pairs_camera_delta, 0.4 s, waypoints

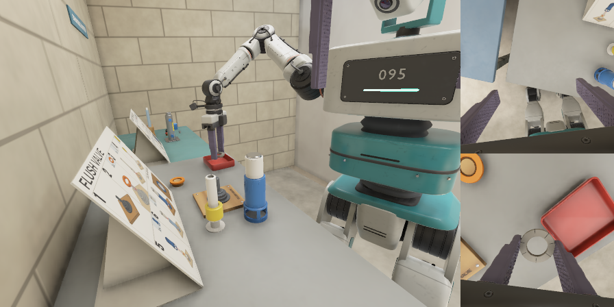R -51 1 911, 6 94 32, 39 -32 86, 54. L 168 -86 251, 6 94 33, -69 -20 70, 128. Camera 383, -6 -94 -33

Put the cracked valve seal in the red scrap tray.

R: position x=-2 y=-19 z=+87 rotation rx=+1.3 ry=+9.4 rz=+3.1 grip=-10 | L: position x=+0 y=+0 z=+0 rotation rx=-0.1 ry=-0.1 rz=+0.0
